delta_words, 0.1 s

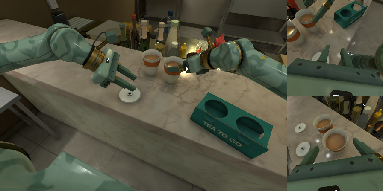R 152 336 462, -46 61 65, 81 -1 58, 110. L -38 310 327, 73 68 4, -5 11 -99, 36. Base. Head 24 49. Camera 457, 0 76 65, 100 0 0

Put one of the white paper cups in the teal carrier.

R left 15 down 20 away 20 tipaway 0 L right 0 B500500500
